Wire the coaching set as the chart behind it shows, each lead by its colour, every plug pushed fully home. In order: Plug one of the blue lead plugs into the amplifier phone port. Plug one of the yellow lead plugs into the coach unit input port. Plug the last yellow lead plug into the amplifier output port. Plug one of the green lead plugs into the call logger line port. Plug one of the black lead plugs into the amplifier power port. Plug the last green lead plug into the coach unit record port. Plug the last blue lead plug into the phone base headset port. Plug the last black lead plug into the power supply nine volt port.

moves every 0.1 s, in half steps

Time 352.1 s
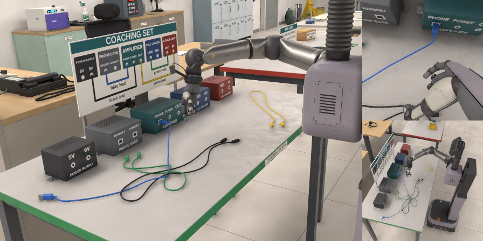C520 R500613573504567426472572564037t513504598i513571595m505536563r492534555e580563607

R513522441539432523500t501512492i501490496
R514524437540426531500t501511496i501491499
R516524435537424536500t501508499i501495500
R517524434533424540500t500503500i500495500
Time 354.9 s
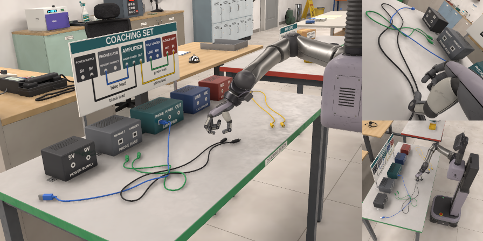C520 R527626562500597474400500498012t514522591i515557592m505536562r492534556e600564623

B481440500
B480437501
B479435501
B479434500
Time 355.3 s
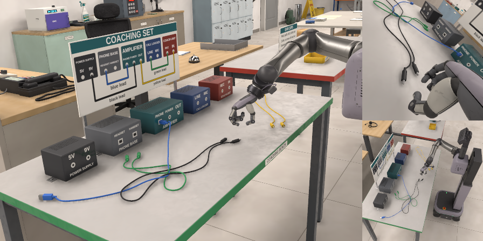C520 R550626580500597474400500498012t514522591i515557592m505536562r492534556e623564640

B479435500
B480437500
B481440500
B482445500
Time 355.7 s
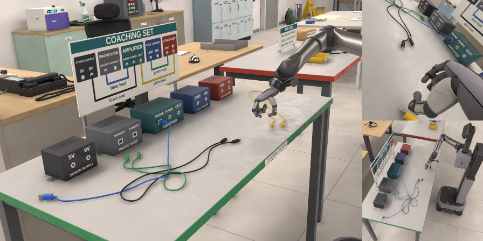C520 R573626597500596474400500498012t514522591i515557592m505536562r492534556e646564658

B484451500
B486458500
B489466500
B492474500
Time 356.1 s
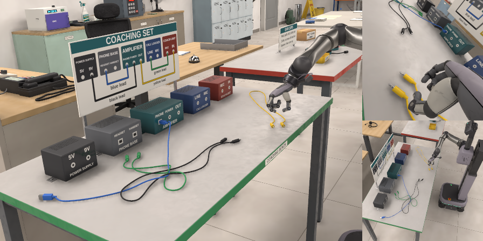C520 R587626608500596474400500498012t514522591i515557592m505536562r492534556e661564670

B495483500
B498492500
hold
hold
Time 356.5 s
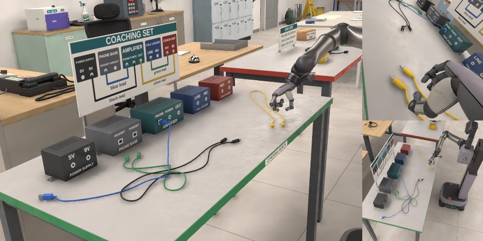C520 R589626610500597474400500498012t514522591i515557592m505536562r492534556e665564673

hold
hold
R500504494
R499512487
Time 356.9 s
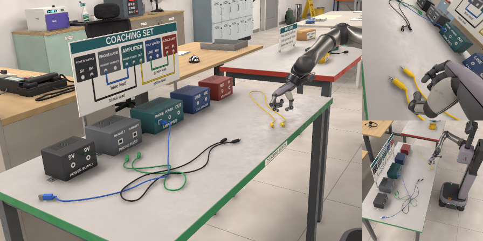C520 R589626610500597474400500498012t514522591i515557592m505536562r492534556e665565673

R498524477
R498536469
R498544466
R496546467
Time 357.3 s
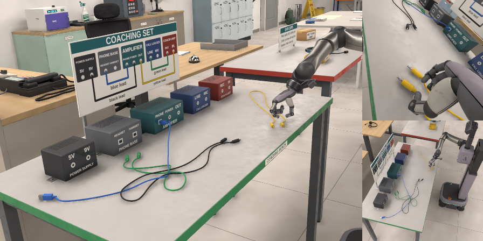C520 R589632605501597474400500498012t514522591i515557592m505536562r492534556e661567671

R499540476
R499532484
R500524492
R500516497
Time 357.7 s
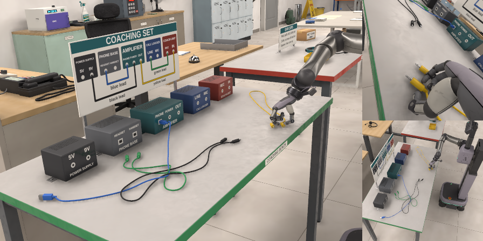C520 R589637603500597474400500498012t514522591i515557592m505536562r492534556e659571670

hold
hold
hold
Rt500504500i500496500
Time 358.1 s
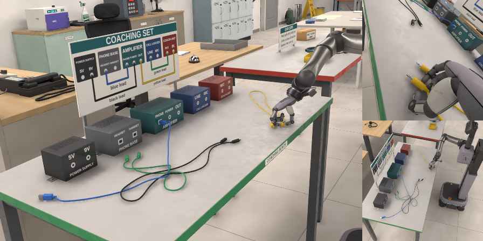C520 R589638603500597474400500498012t514522590i515557592m505536562r492534556e659572670

R500504497t500505500i500495500
Ri500495500
Ri501495500
Ri501495500
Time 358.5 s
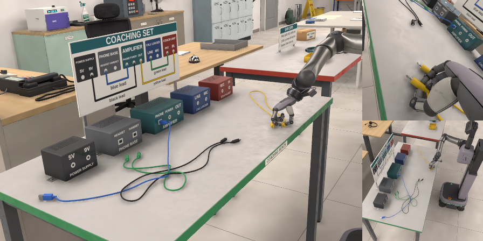C520 R589638603500597474400500498005t515526590i515551591m505536562r492534556e658572669

Rt500502500i500495500
Ri500495500
Rt501504498i501495497r500500499
Rt502517491i503485489m500500498r500500498
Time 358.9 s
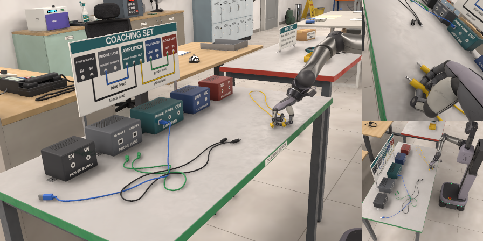C520 R589638603500597474400500498002t515527589i516547591m505536562r492534555e658572669

Rt504526481i506477479m500500497r500500497
Rt504528480i506476478
Rt505528480i506475478m500500497r500500498
R500500500i506475478m499497494
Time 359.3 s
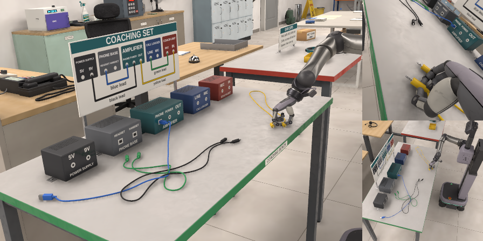C520 R589638603500597474400500498000t514530589i516547590m505536558r492534552e658572669

Rr500500499
hold
Ri506474477
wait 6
R500496500
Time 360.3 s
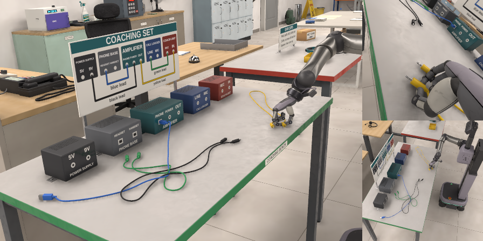C520 R589638603500597474400500498000t514530589i516547590m504533554r492534552e658572669

R500488503
R498468513e513482507
R497450525500502500500e521472513
R496438545500512500500
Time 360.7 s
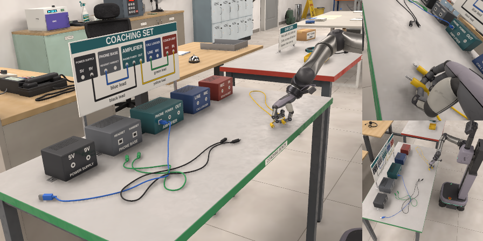C520 R588635605500597474400500498000t514530589i516547591m504533554r492534552e660570670

R497436564500526500500
R500448581500546500500
R502462592500562500500
R506478599500576500500e538494522
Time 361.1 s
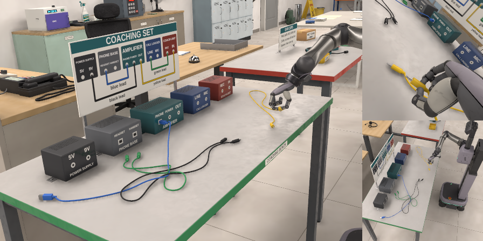C520 R588626617495596474402500519000t514530589i516547591m504533554r492534552e667564674

R508486603500586500500e527504516
R509492605500592500500
R509494605501594501500
R509494605503592500500
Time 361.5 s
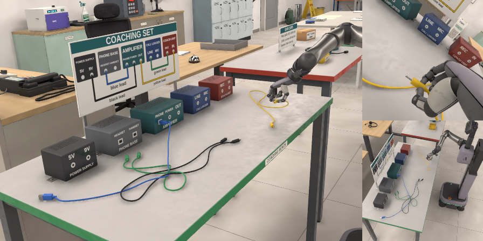C520 R589624634483596479423500564000t514530589i516547591m504533554r492534552e671565677

R508494603503592500500
R508494603501592499500
R508494603501594499500e485506493
R509494602500594500500
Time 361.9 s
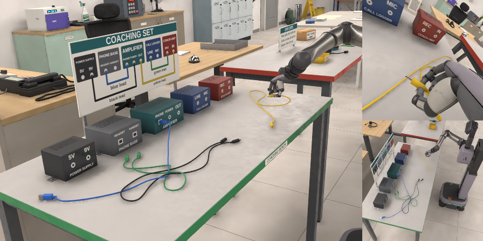C520 R590623652476597491465500594000t514530589i516547591m504533554r492534552e670564676

R509494602500592500500
R509494602503592500500
R508494601501592499500
R508494595501586499500
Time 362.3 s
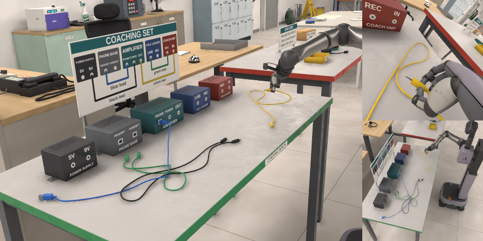C520 R591623670474597504517500598000t514530589i516547591m504533554r492534552e666565674

R507494585500576500500
R504494565501560501500
R503496544501542501500
R504496524501524499500
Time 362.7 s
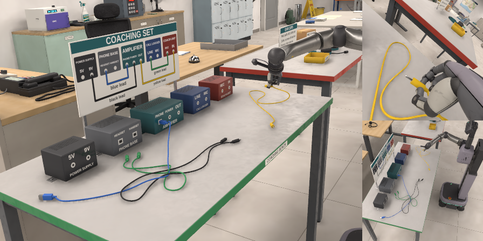C520 R592622682478597513552501585000t514530589i516547591m504533554r492534552e662567672

hold
hold
hold
R500498497501500501500
hold
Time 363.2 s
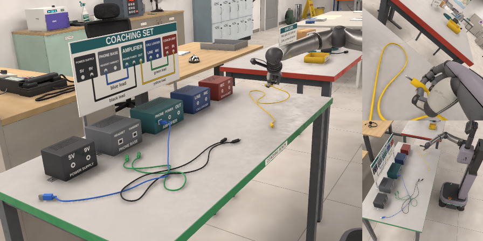C520 R592622684479597515556500583000t514530589i516547591m504533554r492534552e661567671

hold
hold
R500498500500500500500 B504500500
B516501500
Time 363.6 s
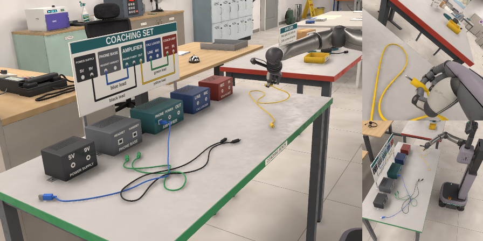C520 R592621684478596515556500583000t514530589i516547591m504533554r492534552e661567671

B533501500
B546502500
B551502500
B549502500
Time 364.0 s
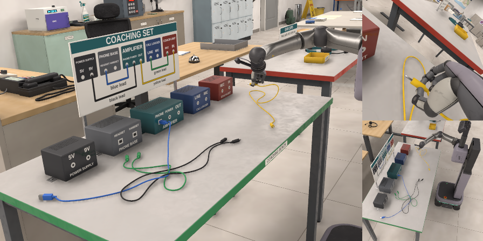C520 R574622695479597515556500583000t514530589i516547591m504533554r492534552e646567681

R503496494 B539501500
B524501500
hold
hold
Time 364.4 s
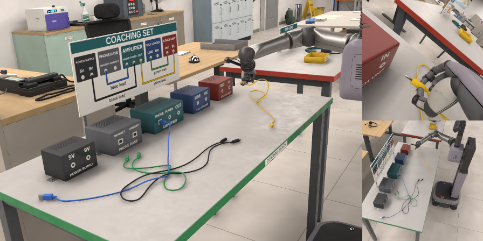C520 R567622700479597515556500583000t514530589i516547591m504533554r492534552e636567687

hold
hold
hold
hold
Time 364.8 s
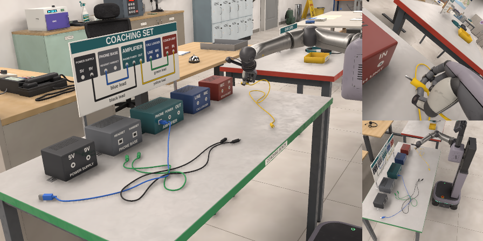C520 R568622699479597515556500583000t514530589i516547591m504533554r492534552e637567687

hold
hold
R494504503500502500500
R487512510
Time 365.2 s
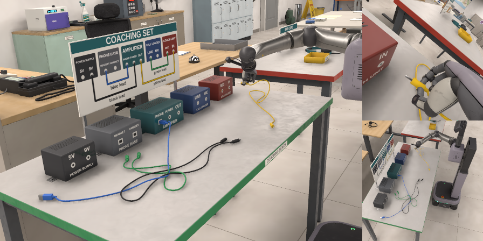C520 R567622700479597515557500582000t514530589i516547591m504533554r492534552e636567686

R474522519500506500500
R464528526500508500500
R460530530501508501500
R460528530501506501500
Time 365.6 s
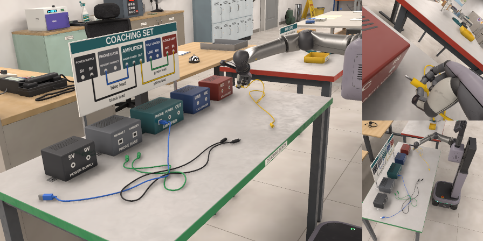C520 R562627704479597515560500580000t514530589i516547591m504533554r492534552e631570683

R466518525501504501500
R474510519
R483502511
R489500505
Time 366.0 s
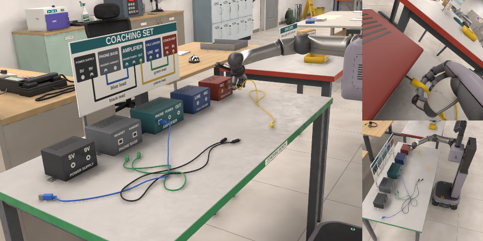C520 R557629708479597516561500579000t514530589i516547591m504533554r492534552e626573678

R494498503
hold
hold
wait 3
R500496497
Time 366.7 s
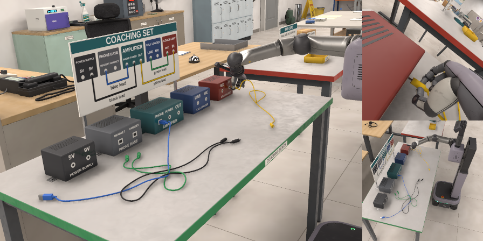C520 R557629708479596516561500579000t514530589i516547591m504533554r492534552e626574677

hold
hold
hold
R493498498
R484498501
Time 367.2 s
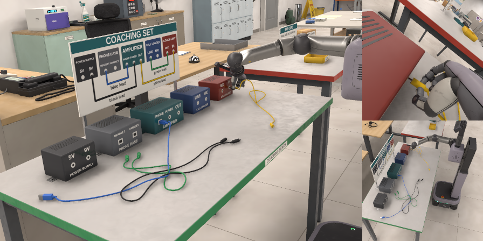C520 R557629708479597516561500579000t514530589i516547591m504533554r492534552e626574677

R477498502500502500500
R474498505
R473498506
R473498509
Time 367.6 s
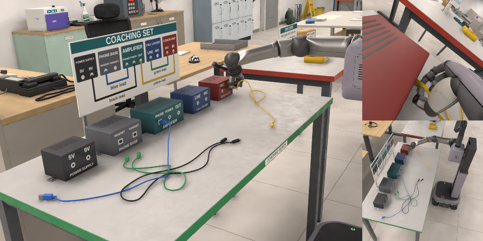C520 R554629709480597516562500578000t514532589i515549591m504533554r492534552e622575672

hold
hold
R486498503
hold
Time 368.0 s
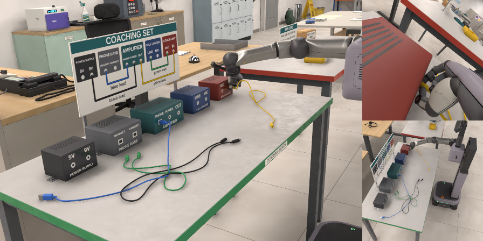C520 R553629710479597516563500578000t511534588i515550592m504533554r492534552e620577670

hold
hold
R494498500
R500498497
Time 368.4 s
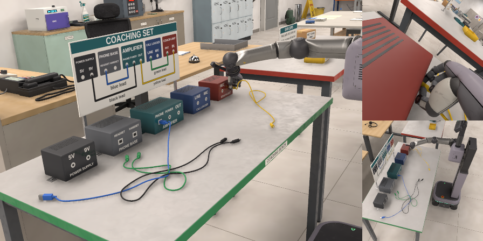C520 R553629710479596516563500578000t511534588i515551592m504533554r492534552e620577670

R504496496
R507496493
R507496493
hold
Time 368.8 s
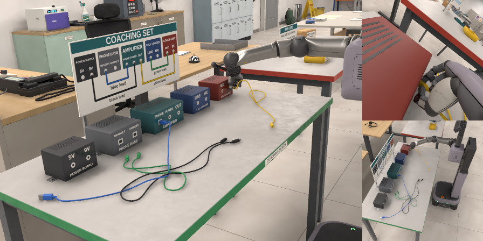C520 R553629709479596516562500578000t513534588i515550592m504533554r492534552e622575673

hold
hold
hold
R503496497t503513492i503482490
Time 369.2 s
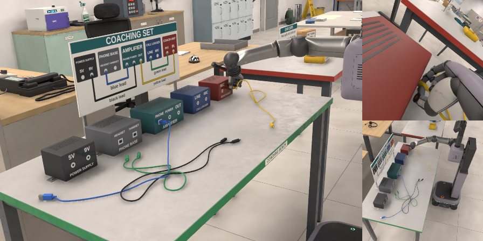C520 R553629709479597516562500579000t514533588i516550592m504533554r492534552e622575673

R503496500t499500500i500499500
Rt500499500i500501500
Rt500498500i500503499
Rt501497500i500503499
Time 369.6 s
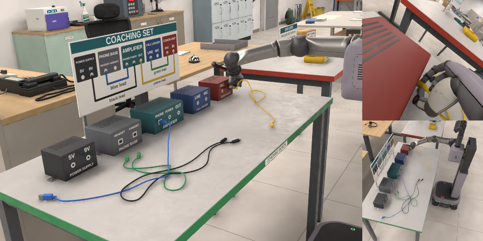C520 R554629709479597516562500579000t513530589i515553593m504533554r492534552e622575673

Rt500493501i499505499m500501502r500500501
Rt501492501i499504499m501501504r500500502
Rt500495501i499502499m501501505r500500503
Rt501498501m501501505
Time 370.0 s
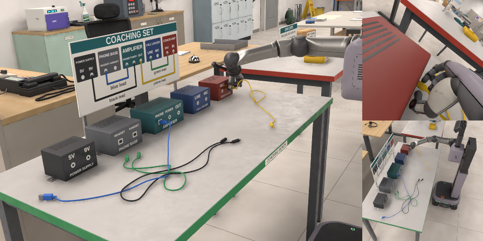C520 R554629709479597516562500579010t514523590i514557592m505534558r492534554e622575673

R501496499t500498501m500502504
R501492499m500502503r500500501
R504484496
R514472489
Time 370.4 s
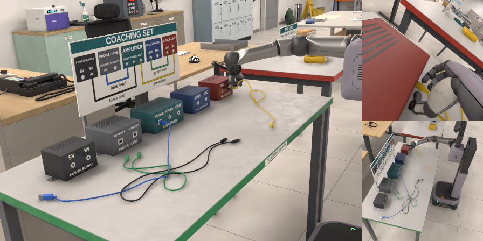C520 R554628709479597516562500579012t514522591i514557592m505536562r492534555e622575673

R527462479501498499500m500500501
R540454461500490500500
R551456440500480500500
R553466413500460500500
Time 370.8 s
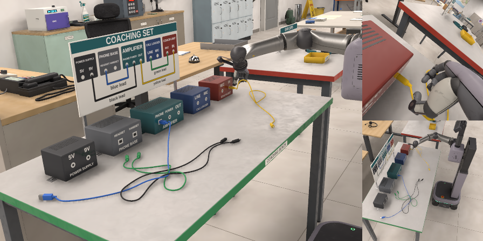C520 R560621703478596515556500583012t514522591i514557592m505536562r492534555e629568681

R549478392500442500500e567470552
R540492374499424499500
R533500364499414499500
R529506359499406499500
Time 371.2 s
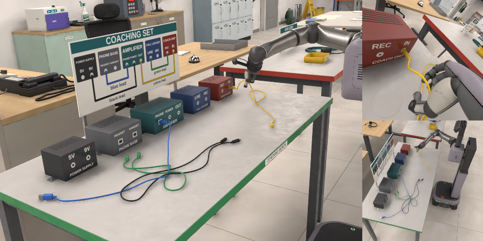C520 R566620683474596505518500598012t514522591i514557592m505536562r492534555e639564688

R527510358500404500500
R526510356500402500500
R526510356499402499500e517498509
R526510356499402499500e511502506
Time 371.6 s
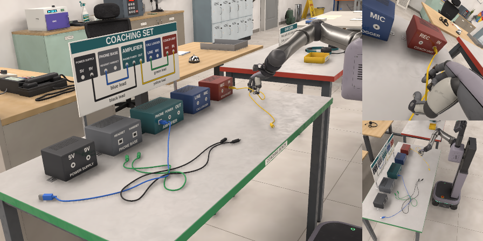C520 R570622660476597491464500593013t514522591i514557592m505536562r492534555e644562690

R526510356499404499500e503506503
R524510358500404500500
R523508356500402500500
R523508356500402500500
